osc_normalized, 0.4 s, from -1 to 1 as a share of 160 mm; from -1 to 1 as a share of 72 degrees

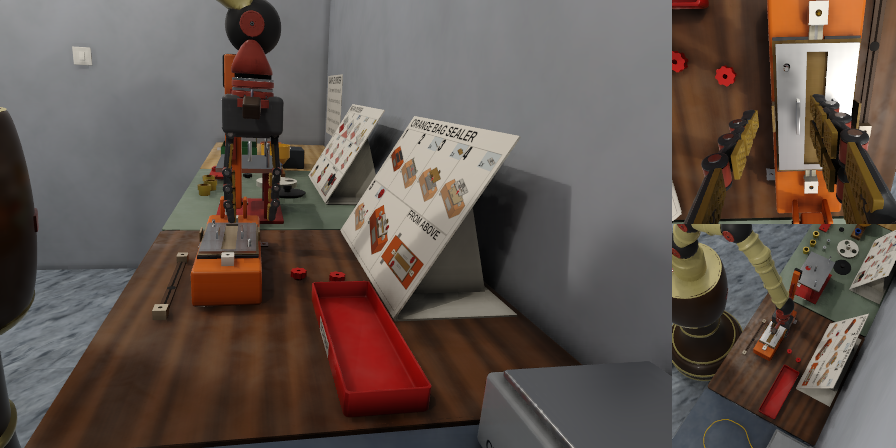R 510 -203 118, -1 1 -100, -94 33 1, 50. Base. Camera 242 -908 312, 50 82 -28, 86 -51 5

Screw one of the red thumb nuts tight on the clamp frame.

[0.334, -0.268, -0.136, -0.003, -0.001, 0.044, 0.39, 0.000, 0.000, 0.000]
